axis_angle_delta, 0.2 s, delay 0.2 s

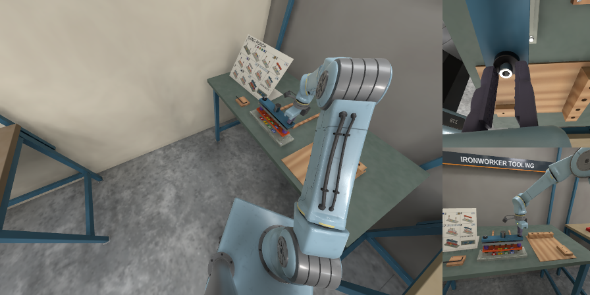R 633 62 150, 0 -1 -100, 86 -52 0, 20. Camera 5 210 700, 51 20 -84, 36 -93 0

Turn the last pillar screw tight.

position: 0.1 0.8 0.0; rotation: 0.01 0.01 1.00 52.0
